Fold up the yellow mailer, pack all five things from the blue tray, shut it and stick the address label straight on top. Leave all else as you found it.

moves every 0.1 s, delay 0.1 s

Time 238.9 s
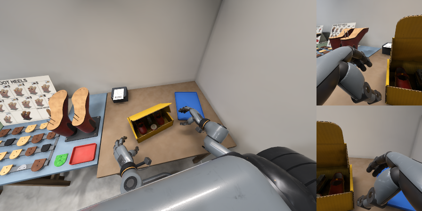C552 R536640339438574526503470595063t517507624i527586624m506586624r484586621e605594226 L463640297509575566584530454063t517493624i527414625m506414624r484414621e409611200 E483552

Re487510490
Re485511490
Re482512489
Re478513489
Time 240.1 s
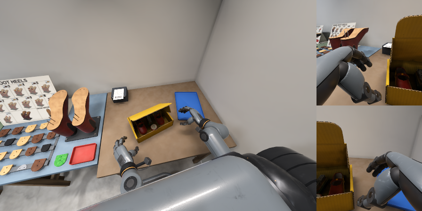C552 R536641339438574525503470595063t517507624i527586624m506586624r484586621e584607216 L463640297509575566584530454063t517493624i527414625m506414624r484414621e409611200 E483552

Lt506502500
Lt506501500
Lt506501500
Lt506501500
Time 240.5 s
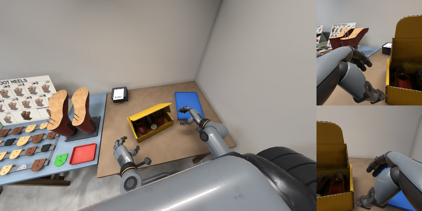C552 R536641339438574525503470595063t517507624i527586624m506586624r484586621e584607216 L463640297509575566584530454065t524495624i527414625m506414624r484414621e409611200 E483552

Lt506500499
Lt506500499
Lt506500499
Lt506501499
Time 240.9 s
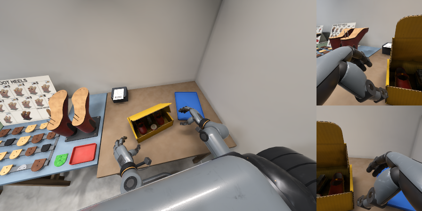C552 R536641339438574526503470595063t517507624i527586624m506586624r484586621e584607216 L463640297509575566584530454065t532495623i527414625m506414624r484414621e409611200 E483552

Lt506501499
Lt506500499
R500496503500500498500t500497499i500503500m500503500r500504500 L497500501500502501500t506500499
R502479516498502488500t500491499i501509500m500509500r499509500 L485501506501512504500t506500499
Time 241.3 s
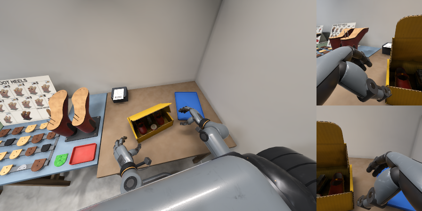C552 R536641339438574526503470595063t517507624i527586624m506586624r484586621e584607216 L463640297509575566584530454066t540496622i527414625m506414624r484414621e409611200 E483552

R503461530495504478500t500490500i501510501m500510500r499510500 L472503513501523507500t506500499e445458508
R497452536494503475500t500493500 L467506519501528508500t506500499e441447514
R488453537494501477500i500502500 L470509525501529507500t506500499
R479454540494497482500 L476510529501529508500t506500498
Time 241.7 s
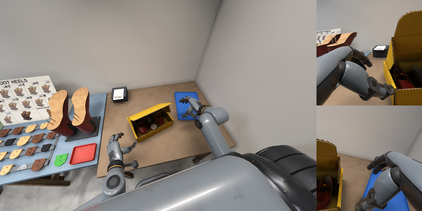C552 R537625351464591521498476597083t517497624i528597625m506596625r483596621e579618241 L453642303523575562560539430066t548496621i527414625m506414624r484414621e387591205 E483552

R473455540493494487500 L480511531501528508500t506499498
R472461532493492488500 L484514537500520506500t506499498
R470469519494490489500 L491517540499511503500t506500498e500506528
R460478500496489489500 L506511531t506500498e506515525
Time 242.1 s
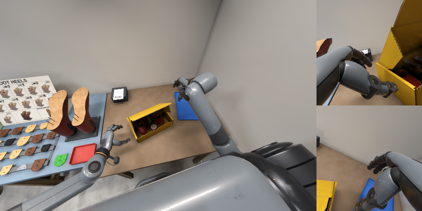C552 R525607365483598509485488598083t517497623i528596625m506597624r483597621e577615278 L446648317535578552529544415065t556496618i527414625m506414624r484414621e381585215 E483552

R450486483497489489500 L518505518t506500498e509517518
R446491473498490491500 L518501509t506499498
R444496470499492494500 L511501505t506499498
R446505470499496497500 L504503504t506498498
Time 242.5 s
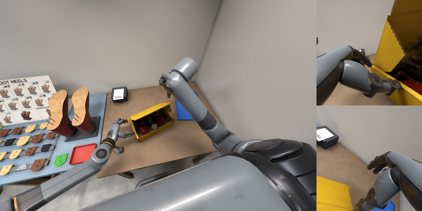C552 R504602358497600504469495595083t517497623i528596625m506597624r483597621e567612291 L451650325536578551527544414065t563496616i527414625m506414624r484414621e384591221 E483552

R453511473 L500504504t505498497
R473508483 L499505504t505498497
R492503494 L499507505t505498497
L499508504t505498497
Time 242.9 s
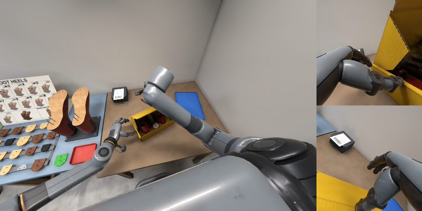C552 R489605348499600503467497594083t517497623i528596625m506597624r483597621e562613292 L452652327536578551527544414064t571494612i527414625m506414624r484414621e386592222 E483552

L500508503t505498497
L499509501t505499497
L500509500t506500498
Lt506499498
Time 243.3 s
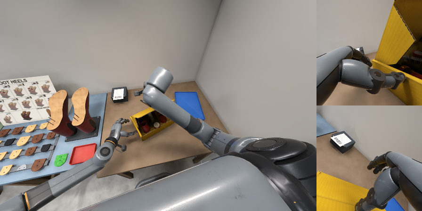C552 R488605348499600503467497594083t517497623i528596625m506597624r483597621e561613292 L451655328536578551527544414062t577492608i527414625m506414624r484414621e386594222 E483552

Lt506500497
Lt505499496
Lt504499495
L500500500t504499495
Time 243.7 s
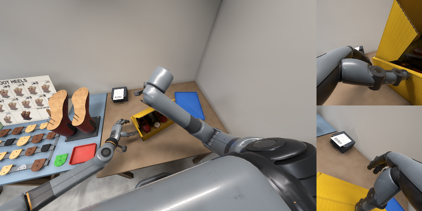C552 R488605348499600503467497594083t517497623i528596625m506597624r483597621e561613292 L451657328536578551527544414062t584492605i527414625m506414624r484414621e386594222 E483552

Lt501499498
L500497500t499500501
L500490500t498500503
L505485502501499500500e498497503
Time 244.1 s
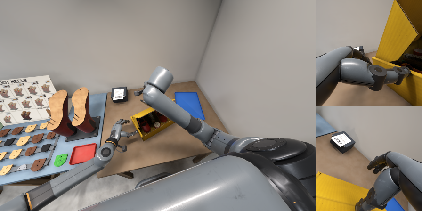C552 R488605348499600503467497594083t517497623i528596625m506597624r483597621e561613292 L451656328536578551527544414061t587491602i527414625m506414624r484414621e386594222 E483552

L515486505501496500500t499500501e504505508
L519491506500495500500e508511509
L514496505e508509508
L508502503
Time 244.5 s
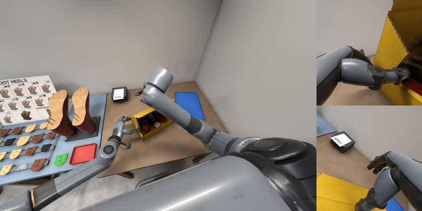C552 R488605348499600503467497594083t517497623i528596625m506597624r483597621e561613292 L457650330534578553531544416061t585491604i527414625m506414624r484414621e388596225 E483552

L502506501
L500509500
L500509501
L501509500
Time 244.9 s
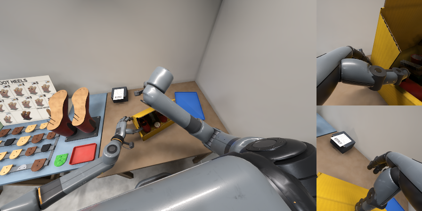C552 R488605348499600503467497594083t517497623i528596625m506597624r483597621e561613292 L458653330533577554531545416061t585491604i527414625m506414624r484414621e390598226 E483552

L500511500
L500511500
L499510501
hold
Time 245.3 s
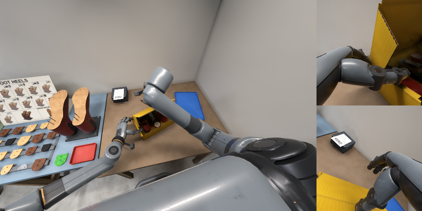C551 R488605349499600503467496594083t517497623i528596625m506597624r483597621e561613292 L458655331533576556531547417063t585491604i528409624m506414624r484414621e390599226 E483552

hold
hold
R517509501501497500500 Li500503500
R533517500502495501500
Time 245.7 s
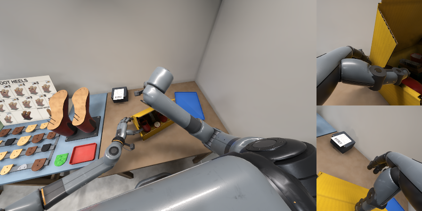C551 R491606349499600504465496594083t517497623i528596625m506597624r483597621e565613290 L459655331534576556531547417063t585491604i528408624m506414624r484414621e391600226 E483552

R530521492502497501500
R518521485
R511524483501500500500
R509526484 Li500503501
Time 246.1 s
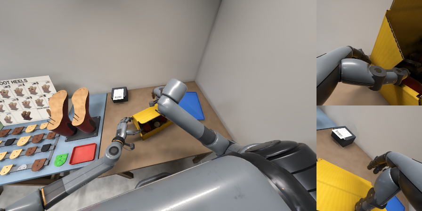C551 R501615343497600507463493593082t517498624i528596625m506597624r483597621e577616276 L458655331533576556531547417065t585491604i528406623m506414624r484414621e391600226 E483552

R508523488502500501500
R505519493503500501500
R503519496503500501500t499496500 Lt502497499
R501519499504500501500t499494499 Lt503498498
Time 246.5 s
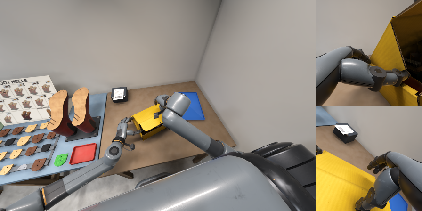C551 R503622339496599510463489592079t518501624i528596625m506597624r483597621e581616268 L458655331533576556531547417067t584493604i528405623m506414624r484414621e391600226 E483552

R499520501504499502500 Lt504497497
R498519503504499502500t499495499
R498518505505500502500
R496518508505501501500
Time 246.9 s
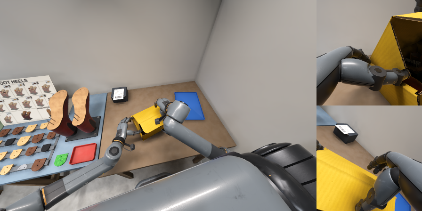C551 R503629340493598516463482591085t516495623i528596625m506597624r483597621e585616261 L458655331533576556530547417067t585492603i528404623m506414624r484414621e391600226 E483552

R494517510504500501500
R493515512503500501500t500501500
R493513513501500501500
R493511512499500500500t501504501
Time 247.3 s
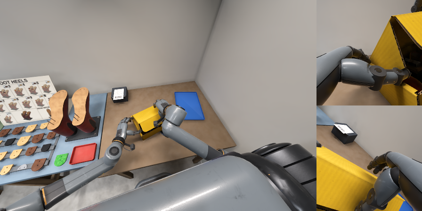C551 R500634344492598520463479590089t515491622i528596625m506597624r483597621e583616261 L458655331533576556530547417067t586492603i528404623m506414624r484414621e391600226 E483552

R496507509t501506502
Rt502507502 Lt503498498
R499502503t502508502
Rt502508502
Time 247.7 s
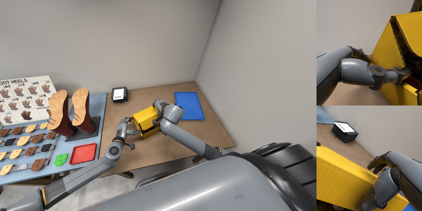C551 R499636345493598518463480591087t516493623i528596625m506597624r483597621e582617262 L458656331533576556531547417067t587492602i528403623m506414624r484414621e391600226 E483552

Rt502508501
hold
Rt502507501
Rt503506501
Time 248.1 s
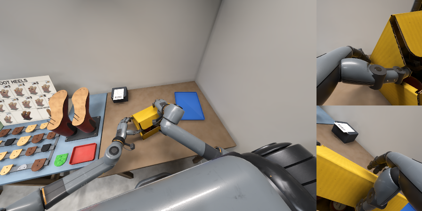C551 R499636345492598519463480591083t516497623i528596625m506597624r483597621e582617262 L458655331533576555531547417066t588491602i528403623m506414624r484414621e391600226 E483552

hold
hold
R495503504499501500500t503504501 L499504500492501496500
R492504506497501499500e493502512 L499503500487502493500
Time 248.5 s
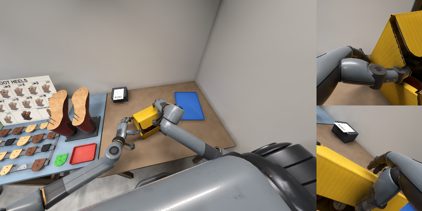C551 R499636346493598518463481591082t517498624i528596625m506597624r483597621e581617263 L458655331535577553531544416067t588491602i528403623m506414624r484414621e390599226 E483552

R492504507496501498500e493501514 L496504501487508494500
R495504506496500498500 L494505502489514495500
R497503505497500499500t502503501 L493506503492518497500
R498504504497501500500 L493507503494519499500t502498499
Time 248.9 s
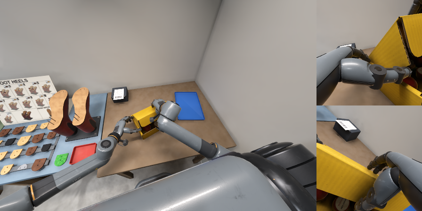C551 R497637347495599513463486592082t517498624i528596625m506597624r483597621e580617267 L457654331546580539521533408068t588492601i528400623m506414624r484414621e386594227 E483552

R499506502499501500500 L496508502495512499500t502498498
R501509500501500501500 Lt501499499
R502512499504500502500t501504500r500499500 L502509500496502500500
R502514497505501502500 Li499505501
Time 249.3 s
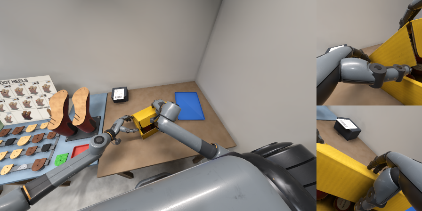C551 R498639346494599515463484591084t517497624i528596625m506598624r483598621e581617265 L455654331551580531508532405066t590489600i528401623m506414624r484414621e386594225 E483552

R503515496504501502500
R504515495m500497501r500498501
R503513496496500499500
R503511497491500497500m500495501r500497501
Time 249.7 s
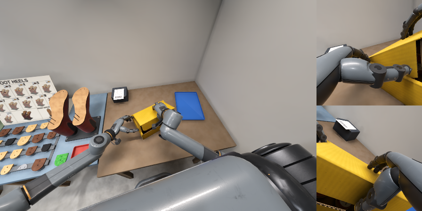C551 R499643344493598519463480591086t517496623i528598624m506600624r483598621e583617260 L455654331551580531508532405066t590489600i529400623m506414624r484414621e386594225 E483552

R502509499488500496500i500498501m500494501 Li500504501
R502508500488500496500t501505501m500492501r500497500
R502507498488500496500t500504501i500497501m500491501r500499500
R503507495488501496500t500503501m500490501r500501500
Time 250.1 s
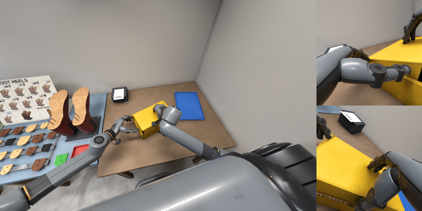C551 R500645342498600505462495593083t518499624i528596625m506600624r483595621e581617264 L456654331551580531508531405066t590489600i529399622m506414624r484414621e386594225 E483552

R503507494487501495500i500499500
R503507495487500495500t499498499i500501499m500492500 Li500503501
R502504498491500497500t499496499m500496500
hold
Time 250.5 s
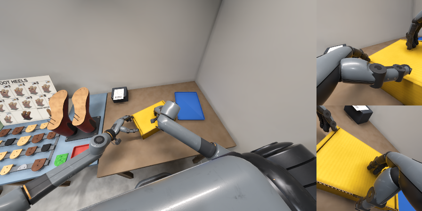C551 R502647339504599490463511592079t517499624i528596625m506593624r483596621e579617268 L456654331551580530507531405067t590489600i529398622m506414624r484414621e386594225 E483552

Rm500499500 L500507500
Rm500500501
Rt500503500i500496500m500495500r500498500 L500506500t487504509i499512503m500503500r500503500
R501499501t500509500i499491500m500491500r501493500 L499502500t457507521i498518502m500505500r500505500
R501494501t500512500i499487500m500488500r501489500 L498498499t429497521i498520502
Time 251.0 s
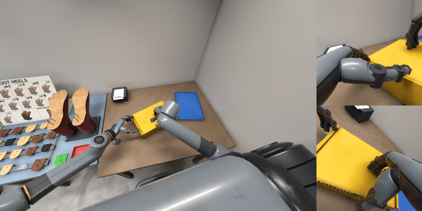C551 R502647339504599489463512592077t517499624i528594625m506591625r483595621e579617268 L456654331551580530507531405069t582492606i529398623m506415625r484415621e385593226 E483552

R500485502t500512500i499489500m500495500r501489500 L497493497t443494513i498518502
R502478504501499500500t500504500i499494500m500496500r500496500 L497486494498499502500t469498503i499507501m500502500
R515477517506497502500t500504500r500495500 L500474484502491508500t492495500i500505501m500502500
R531478533511495505500i500498500 L503466473505484515500t498490499i500505500m500503499e486472501
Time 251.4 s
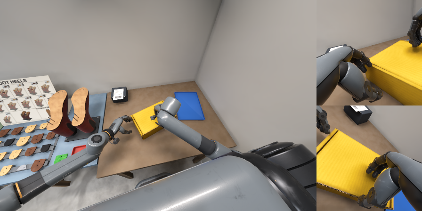C552 R502641339504599489463512592055t517510624i527582625m506583625r484584621e578617269 L455650329550581529508529405056t519490624i527415625m506419625r484418621e382587227 E483552

R539482538512492506500i500499500 L504466471505480519500t499498500i500504500m500499500
R541485536511488505500t500503500i500497500m500499500 L503468475505478521500i500503500
R539489534505482502500t500501500i500501500m500501500 L501476484506480520500
R536492532499475499500i500501500m500501500 L500486492506483518500
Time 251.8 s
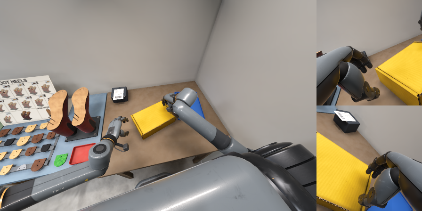C552 R517633355497600505451494587051t517513624i527580625m506581625r484581621e590611269 L454636319518587546525541412051t517486624i527418625m506419624r484418621e379581228 E483552

R533493530496471497500t500499500 L498494502506490513500
R532494527496471496500 L494499511506497508500e505505509
R521496516497481498500 L489501520506502505500e498494509
R508498505 L483501529506503504500e496491509
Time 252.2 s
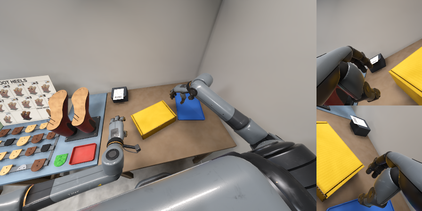C552 R532630367500600501420499560052t517513624i527581625m506582625r484581621e601597280 L452632319493584554529554421052t517488624i527419625m506419625r484418621e384590231 E483552

L477501538506503504500e497490512
R499500499500500499500 L474501546505503504500e498490515
L476501545504503504500e500493515
L481501540504502503500e501495514
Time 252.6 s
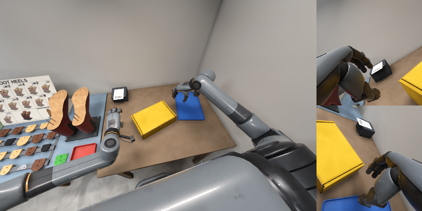C552 R534629369500600500417500555052t517513624i527581625m506582625r484581621e602595282 L443633336490578562521562425052t517488624i527419625m506419625r484418621e383586237 E483552

L483500536504502502500e502497514
L483500534503502502500e503498514
L482501536502501502500e505499515
L481501540503501502500e507499518
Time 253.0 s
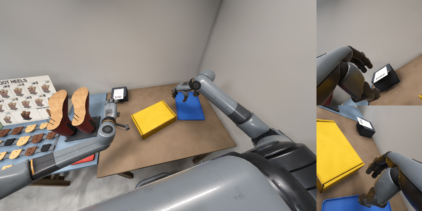C552 R534629369500600500417500555052t517513624i527581625m506582625r484581621e602595282 L434633354489574566516567428052t517488624i527419625m506419625r484418621e384584245 E483552

L480502543503502502500e509500520
L481502541503502502500e510501521
L487501527
L495500510
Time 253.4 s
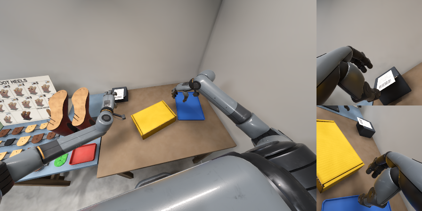C552 R534629369500600500417500555052t517513624i527581625m506582625r484581621e602595282 L426634370488571569512570430052t517488624i527419625m506419625r484418621e387584252 E483552

hold
hold
hold
hold
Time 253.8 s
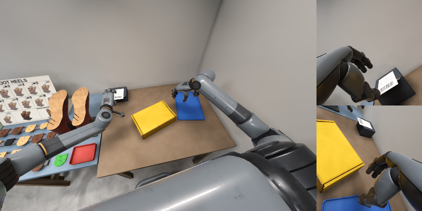C552 R534629369500600500417500555052t517513624i527581625m506582625r484581621e602595282 L425633373488571570512571430052t517488624i527419625m506419625r484418621e388584254 E483552

L499519505500497500500
L497537511500495500500
L497539517e525518518
L496531523e525511521
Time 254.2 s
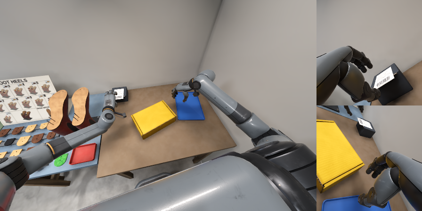C552 R534629369500600500417500555052t517513624i527581625m506582625r484581621e602595282 L424644377485571569515571431052t517488624i527419625m506419625r484418621e395590258 E483552

L495519529500499500500e525506523
L495510531
L496503526
L497500518
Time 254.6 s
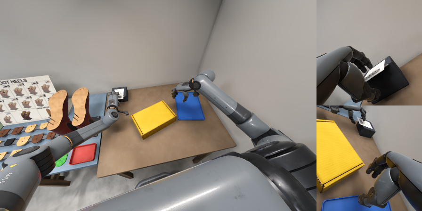C552 R534629369500600500417500555052t517513624i527581625m506582625r484581621e602595282 L422651389485571569516571431052t517488624i527419625m506419625r484418621e406592268 E483552

L498499509
hold
hold
hold
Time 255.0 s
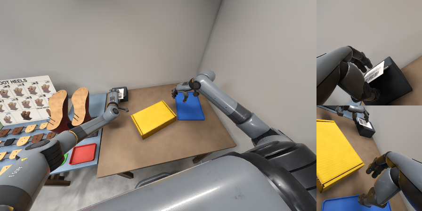C552 R534629369500600500417500555052t517513624i527581625m506582625r484581621e602595282 L421651393484571569516571431052t517488624i527419625m506419625r484418621e408592269 E483552

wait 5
L501500499t500495500i500505500m500505500r500505500
L501499498
L500499497t500495500i500505500m500505500r500505500
L500499497t500496500i499506500m500505500r500505500
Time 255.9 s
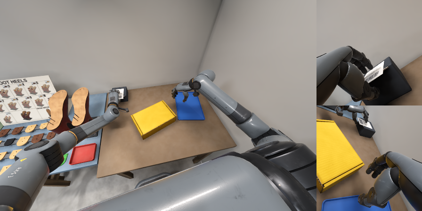C552 R534629369500600500417500555052t517513624i527581625m506582625r484581621e602595282 L422651392485571569516571431043t517483624i526424625m506424624r485423621e407592269 E483552

L500499498t500496500i499506500m500505500r500505500
L500498498t500496500i499506500m500505500r500505500
L500498498t500496500i499506500m500505500r500505500
L501499498t500496500i499506500m500505500r500505500
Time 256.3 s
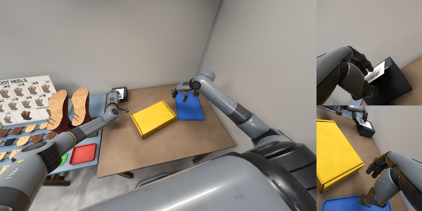C552 R534629369500600500417500555052t517513624i527581625m506582625r484581621e602595282 L422650391484571569516571431032t517479624i525431625m506430625r485429621e406592268 E483552

L501499498t500495500i499506500m500505500r500505500
L500499498t500495500i499507500m500505500r500505500
L500499498t500495500i499507500m500505500r500505500
L500499498t500495500i499507500m500505500r500505500
